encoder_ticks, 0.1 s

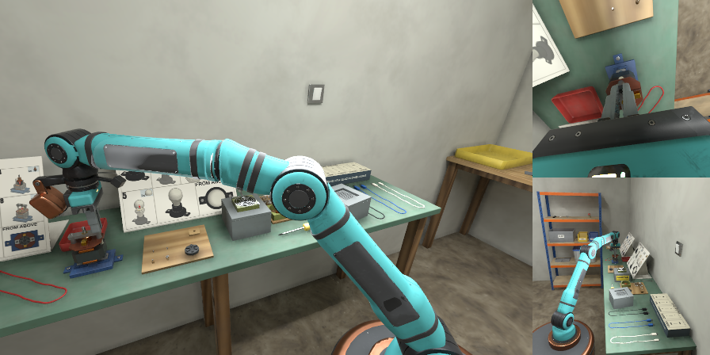R joints -38 36 53 0 91 -30, 796 578 123, 0 0 -100, -93 37 0, 8. Camera 63 644 521, 66 -65 -39, -69 -72 2
1614,2456,2650,2048,3086,1706,8

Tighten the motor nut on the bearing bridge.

1614,2458,2647,2050,3087,2172,8
